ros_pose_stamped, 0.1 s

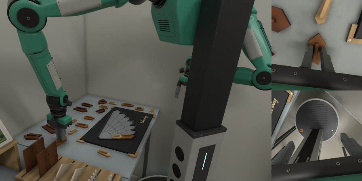R 176 -131 179, -3 15 -99, 12 -98 -16, 110. L 178 576 26, 0 0 -100, -69 -72 0, 19. Base. Camera -623 543 561, 86 -38 -34, -38 -92 7
right_pose: {position: {x: 0.1764, y: -0.1314, z: 0.1791}, orientation: {x: -0.995, y: -0.058, z: 0.008, w: 0.078}}
right_gripper: {position: 0.1100}
left_pose: {position: {x: 0.1780, y: 0.5760, z: 0.0260}, orientation: {x: -0.928, y: 0.372, z: 0.001, w: 0.000}}
left_gripper: {position: 0.0188}
base: {forward: 0.0000, left: 0.0000, turn_left: 0.000}

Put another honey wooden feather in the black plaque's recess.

right_pose: {position: {x: 0.1765, y: -0.1314, z: 0.1791}, orientation: {x: -0.995, y: -0.058, z: 0.008, w: 0.078}}
left_pose: {position: {x: 0.1782, y: 0.5767, z: 0.0235}, orientation: {x: -0.928, y: 0.372, z: 0.001, w: 0.001}}
